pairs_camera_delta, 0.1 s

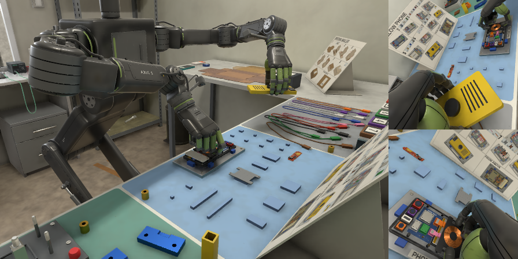R 34 64 764, 6 88 46, 74 27 -62, 24, tips 16 19 107, 16 74 108, 6 44 73, -10 40 64, -21 39 58. L 265 -145 948, -4 92 40, -1 -40 92, 67, tips 15 -7 124, 21 -90 125, 4 -90 125, -12 -90 121, -27 -85 109. Base. Camera 388, 1 -92 -40

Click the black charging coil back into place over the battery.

R: position x=+0 y=+1 z=+0 rotation rx=+0.1 ry=+0.0 rz=+0.1 grip=-1 thumb thumb_x=+0 thumb_y=+1 thumb_z=+0 index index_x=+0 index_y=+0 index_z=+0 middle middle_x=+0 middle_y=+0 middle_z=+0 ring ring_x=+0 ring_y=+0 ring_z=+0 little little_x=+0 little_y=+0 little_z=+0 | L: position x=+0 y=+0 z=+0 grip=-15 thumb thumb_x=+6 thumb_y=-62 thumb_z=-24 index index_x=+0 index_y=+36 index_z=-6 middle middle_x=+1 middle_y=+21 middle_z=-3 ring ring_x=+1 ring_y=+10 ring_z=+0 | base forward=+0 left=+0 turn_left=+0.0
